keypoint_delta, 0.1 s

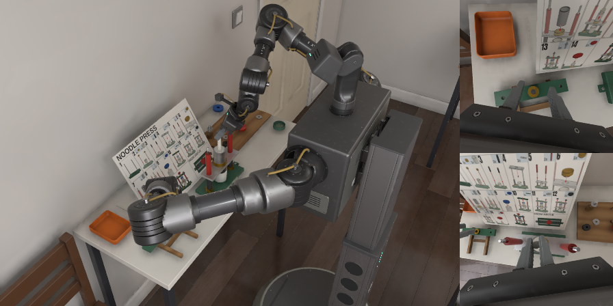R -46 1083 1343, -50 85 13, 26 0 97, 12. L -249 1236 1075, -29 88 38, 79 0 61, 48. Base. Camera 1322, 0 66 75, 100 1 0

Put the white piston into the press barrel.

R501524499503500513497500489 L500500500 B500500500
